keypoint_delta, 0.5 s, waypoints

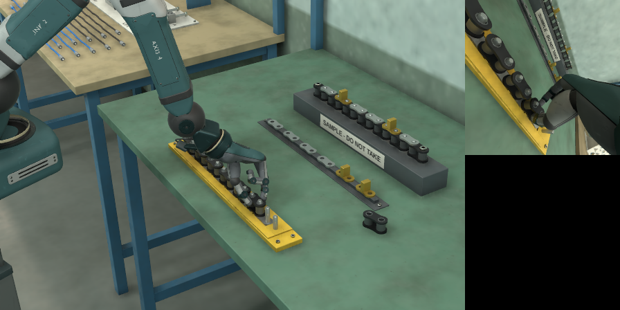R 7 901 1377, 20 92 -33, 86 -1 50, 12, tips 15 28 124, 15 64 126, 6 45 62. Base. Camera 950, -2 50 87, 100 5 0

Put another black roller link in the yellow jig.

R500498500491500495509500506t500493500i500508500m500499506 B500500500
